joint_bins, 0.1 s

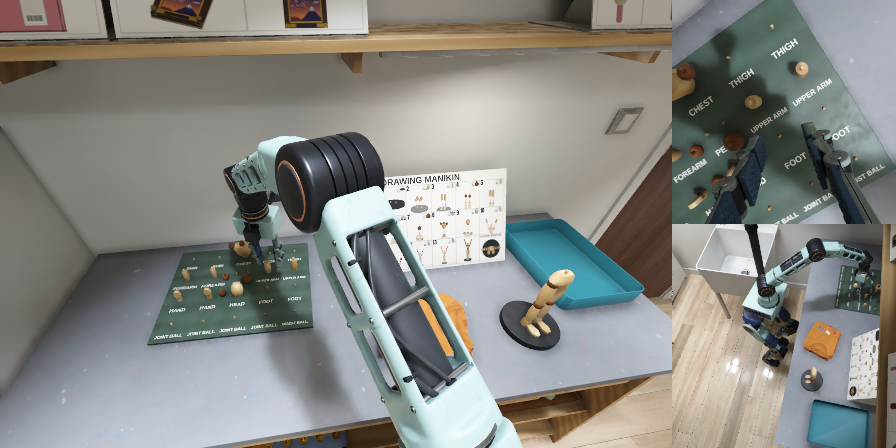R joints -33 49 4 72 -10 53 49, 571 353 906, 15 0 -99, -14 -99 -2, 42. Torso joints 345. Base. Head 3 39. Camera 6 139 1492, 78 4 -63, 5 -100 0

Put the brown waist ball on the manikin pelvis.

123 140 128 111 126 133 127 78 128 128 128 128 128 128
